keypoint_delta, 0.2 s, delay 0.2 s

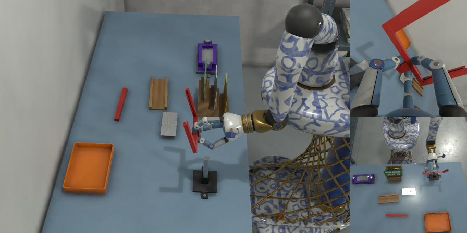R 72 1107 1022, -95 30 3, -12 -47 88, 18, tips 0 -18 145, 12 7 144, -17 9 145. Base. Camera 1296, 0 71 70, 100 0 0

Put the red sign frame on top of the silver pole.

R539547446484431520494443493t499519489i492495496m521479482 B500500500
